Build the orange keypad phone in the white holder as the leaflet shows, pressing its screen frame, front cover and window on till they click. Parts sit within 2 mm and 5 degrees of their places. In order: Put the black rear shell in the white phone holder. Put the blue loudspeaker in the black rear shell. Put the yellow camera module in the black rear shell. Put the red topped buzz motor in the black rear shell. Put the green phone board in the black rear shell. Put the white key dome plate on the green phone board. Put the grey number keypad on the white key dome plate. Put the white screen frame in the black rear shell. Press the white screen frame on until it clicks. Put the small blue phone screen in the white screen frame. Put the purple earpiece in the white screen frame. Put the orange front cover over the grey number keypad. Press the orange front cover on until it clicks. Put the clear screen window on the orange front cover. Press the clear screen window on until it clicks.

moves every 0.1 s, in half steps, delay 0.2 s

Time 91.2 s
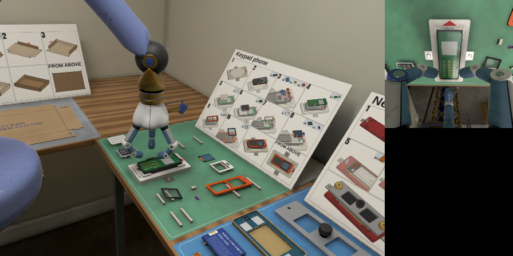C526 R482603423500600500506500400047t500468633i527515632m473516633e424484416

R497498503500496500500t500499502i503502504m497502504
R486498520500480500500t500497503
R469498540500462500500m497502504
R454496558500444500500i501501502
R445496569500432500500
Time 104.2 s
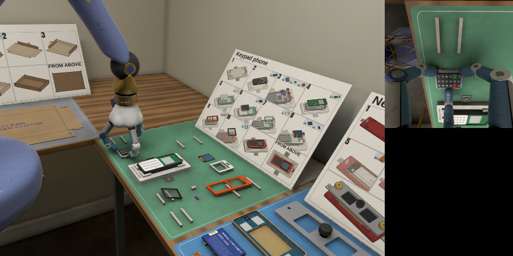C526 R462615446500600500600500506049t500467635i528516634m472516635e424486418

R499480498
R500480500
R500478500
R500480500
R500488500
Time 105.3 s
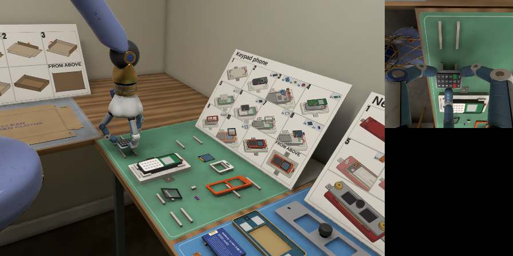C526 R462608446500600500600500506049t500467635i528516634m472516635e421481414

R554484442
R559492438501502502500
R559500438501502502500
R548512448
R535522461499500503500
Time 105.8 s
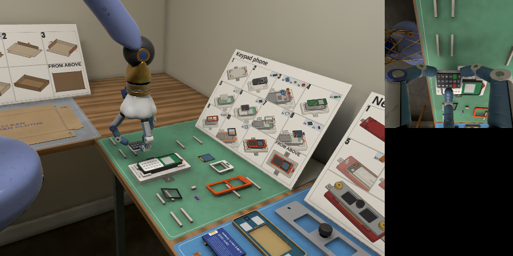C526 R474603434498600500600502505049t500467635i528516634m472516635e426480408

R518526479
R506524494
R500516500
hold
hold
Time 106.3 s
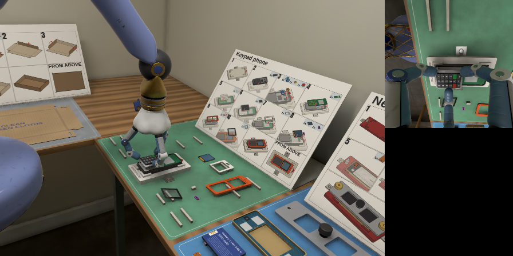C526 R482609425496600500600504505049t500467635i528516634m472516635e435484406

hold
R500502500
R500504500
R500506500
R499506498
R499504498
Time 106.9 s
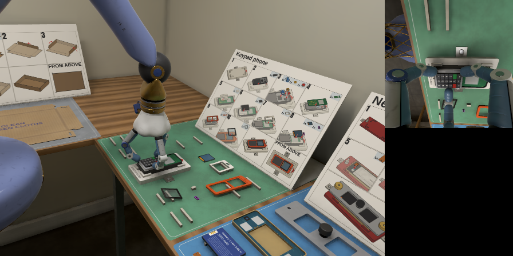C526 R482610425497600500600503505049t500467635i528516634m472516635e435484406

hold
hold
Rt500503498m505498497
Rt500502499i497499499m503499499
Rt500499502i501501503m499501503
Rt500497504i504503505m496503505
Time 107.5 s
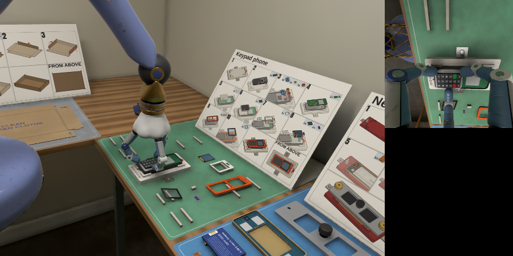C526 R482610425497600500600503505049t500467635i528516635m472516634e435485407

Ri505503505m495503505
Rt500497501i506504504m494504504
Rt500497501i507504504m493504504
Rt500498500i507505504m492504504
Rt500501500i508505504m491505504
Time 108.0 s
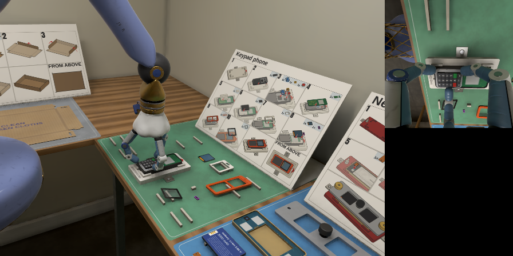C526 R482610425497600500600503505052t500463638i529517638m472517637e435484406

Rt500501500i508505504m490505504
Ri509505504m490505504
R502506499m489506504
R502504499t500499500i510505503m488506503
R502502499m494503501
Rt500499500i508506502m503498498
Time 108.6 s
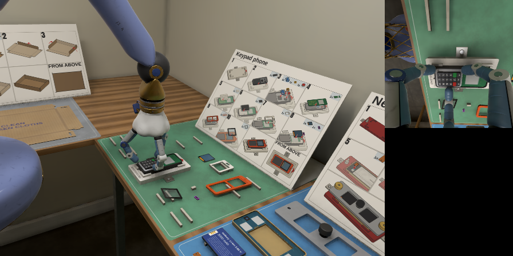C526 R482609425497600500600503505060t500464639i532518639m465521641e435484406

R501502502t500499501i507505502m506497498
hold
R500498500i504503502
R500494500
R500488500i501502501
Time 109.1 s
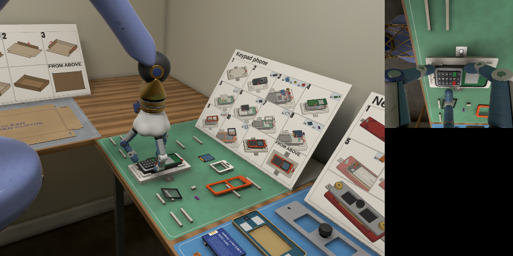C526 R482609425497600501600503505063t500462640i536521640m466520640e434484406

R500482500i497499499
R500478500i495497498
R500476500i495496498
R500476500
R500480500
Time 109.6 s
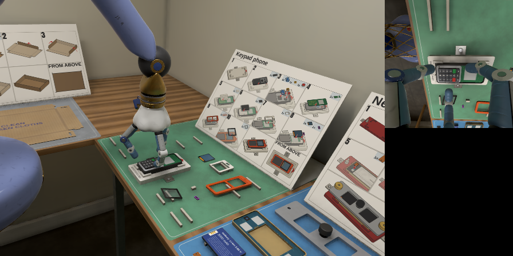C526 R482605425497600500600503505063t500462640i535521640m467519640e432481405

R500488500
R500496500
hold
hold
R525500504t500499502i501501502m499500502
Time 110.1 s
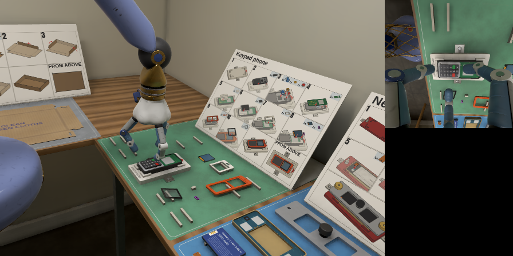C526 R482601425497600500600503505061t500462640i533519640m467519640e431480404

R550498510
R573498515
R586498517499500498500t500502498i498499498m502499498
R593500519t500503498i496498499m504498499
R597500520501498496500t500506497i493496498m507496498
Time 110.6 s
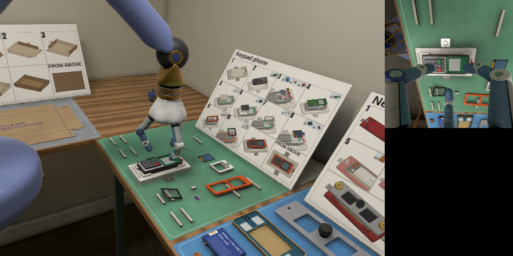C526 R496601428497600500600503505062t500461641i534520641m466519641e438487406

R599500519t500501500i499499500m501500500
R597502520t500502500i497498499m503498499
R591512518501498496500t500503499i495497498m505497498
R577522516t500505498i493496497m507496497
R554532511t500497500i504502500m496502500
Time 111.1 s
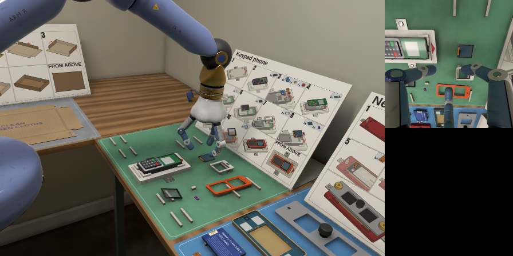C526 R522602433498600499600502506050t500466639i528516639m471516639e453504408

R532538506
R513524502i507504501m493504501
R504508501m497502500
hold
hold
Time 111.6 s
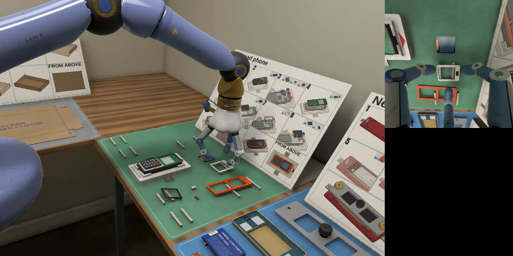C526 R530608434499600500600501507057t500463639i532518639m468518639e459515409

R500512500
R499526498t500500499
R499530498
R499524498t500502498i498499497m502499497
R499514498t500505494i496498494m504498494
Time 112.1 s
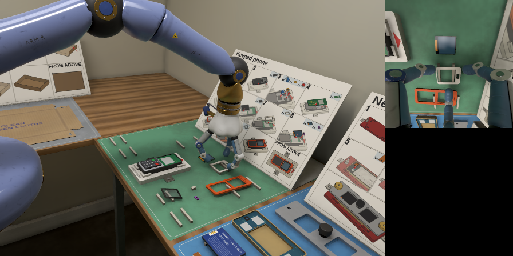C526 R530613434499600500600501507058t500463638i532519639m468518639e460517409

R500508500t500504497i498499500m502499500
R500504500t500503500i496498500m504498500
R500504500t500499500i500500499m500500499
Rt500501500i499499499m501499499
Rt500501501i496497498m504498498
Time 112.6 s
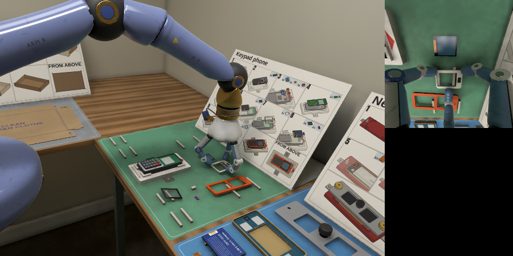C526 R530615434500600500600500507051t500467636i529517636m471517636e460518409

Ri495497499m505497499
hold
R500502500t500502501i496498499
R498498501
R498490501
R500484500
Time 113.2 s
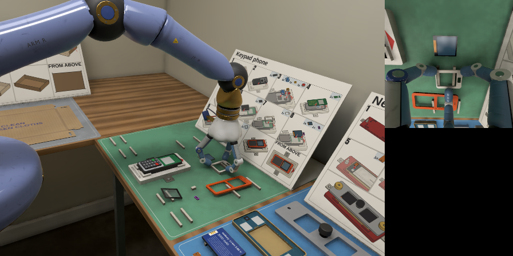C526 R530615434499600500600501507050t500467637i528516635m471516635e460518409

R500480500e493490504
R500478500e491490505
R500478500
R500480500
R500488500
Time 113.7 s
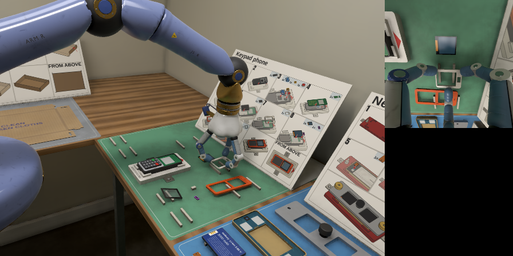C526 R530610434500600500600500507049t500467637i528515635m472516635e459515410

R500496500
hold
hold
R477484499
R451468498501500502500
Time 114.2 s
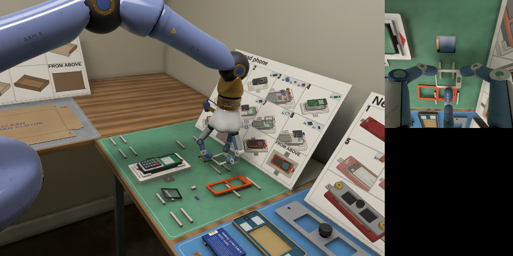C526 R530608434500600500600501507049t500467637i528515635m472516635e459514409

R424468494501502502500
R407480494499502504500
R394490494
R392498494498500507500
R407510494498502507500
